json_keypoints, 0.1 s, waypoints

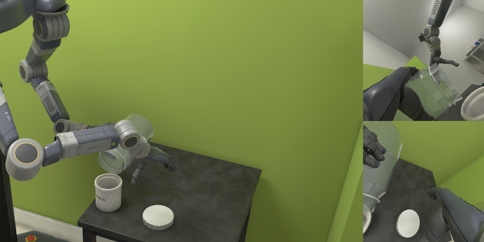R 545 19 918, 0 0 -100, 50 86 0, 96, tips 15 -23 117, 21 117 118, 4 117 119, -13 118 115, -28 115 95. L 390 104 925, 89 -2 -46, -45 19 -87, 96, tips 15 14 121, 21 -111 120, 4 -111 121, -12 -112 119, -28 -107 99. Camera 1005 -1248 1934, -24 82 -51, 94 32 7
{"right": {"points": [544.8, 19.3, 1038.2, 515.8, -31.0, 918.2, 574.1, 69.3, 918.2], "thumb": [15.1, -22.7, 116.9], "index": [21.4, 116.6, 118.1], "middle": [3.9, 117.5, 118.8], "ring": [-12.6, 117.7, 115.4], "little": [-28.4, 114.6, 94.6]}, "left": {"points": [284.2, 106.3, 980.3, 364.1, 115.2, 874.0, 416.7, 93.1, 975.0], "thumb": [14.9, 13.6, 121.0], "index": [21.4, -111.1, 120.1], "middle": [4.3, -111.4, 121.5], "ring": [-11.9, -112.0, 119.1], "little": [-28.3, -107.4, 99.5]}}

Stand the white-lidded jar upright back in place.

{"right": {"points": [545.3, 18.4, 1037.8, 516.9, -32.1, 917.8, 574.3, 68.7, 917.9], "thumb": [15.0, -22.9, 116.7], "index": [21.4, 116.8, 118.1], "ring": [-12.6, 117.7, 115.3], "little": [-28.2, 113.9, 94.4]}, "left": {"points": [298.7, 192.3, 970.4, 375.3, 139.0, 875.6, 431.1, 179.6, 967.5], "thumb": [13.9, -3.9, 124.1], "index": [20.0, -95.5, 124.1], "middle": [5.0, -105.5, 122.4], "ring": [-12.4, -109.3, 119.9], "little": [-28.4, -107.4, 99.5]}}
